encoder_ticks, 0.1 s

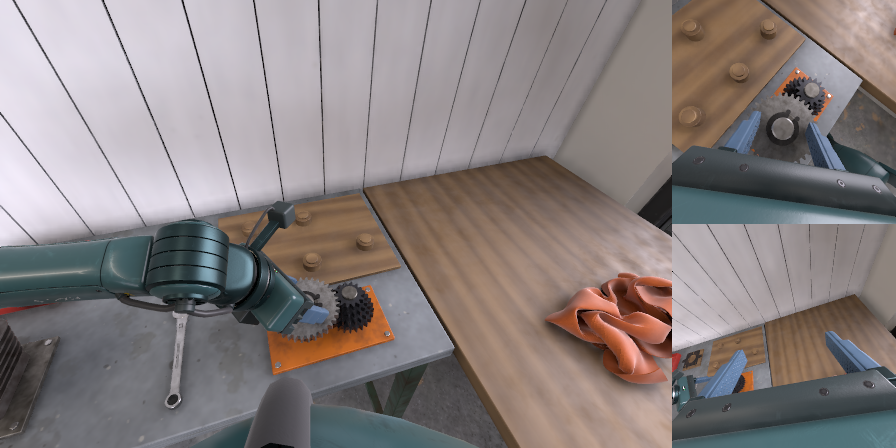R joints 80 115 -32 131 -71 69 25, 329 -385 408, 83 9 -55, 8 -100 -4, 110. L joints 76 36 -88 130 -124 68 43, 368 1 91, 31 -44 -84, -82 -57 -1, 63. Torso joints 351. Base. Head -8 43. Camera 111 -11 476, 72 -10 -68, -14 -99 0
2964,3352,1684,3539,1236,2836,2332,110,2913,2452,1050,3532,633,2823,2536,63,351,0,0,2048,1957,2538

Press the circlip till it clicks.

2964,3353,1684,3539,1237,2836,2332,110,2944,2453,1080,3544,684,2847,2535,103,351,0,0,2048,1957,2537
